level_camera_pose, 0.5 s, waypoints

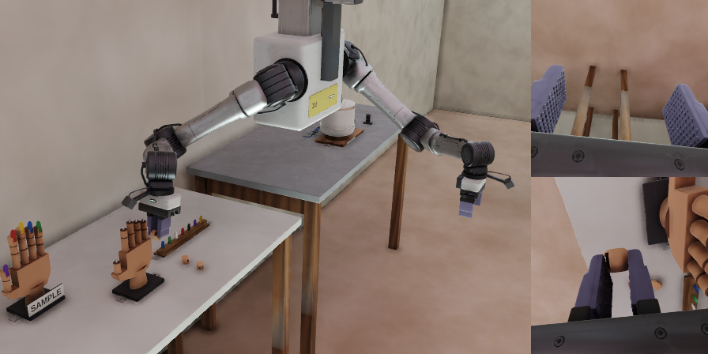R -273 733 1422, -8 99 -12, -87 -1 49, 19. L 633 805 1725, 0 100 0, -52 0 -86, 94. Camera 1719, 0 38 93, 100 0 0
R432683606492599488413499549019 L658701681500600500448500414094

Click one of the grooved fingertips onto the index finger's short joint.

R414673611469578446413499549000
